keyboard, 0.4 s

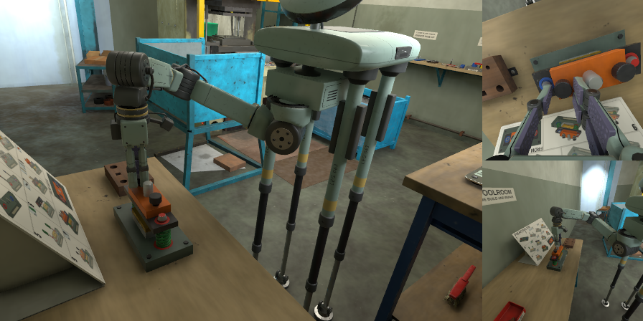R -216 381 653, 0 100 0, 32 0 -95, 32. Base. Camera 523, 3 44 90, 100 -7 0

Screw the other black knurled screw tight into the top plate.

> d4 w1 q32 x14
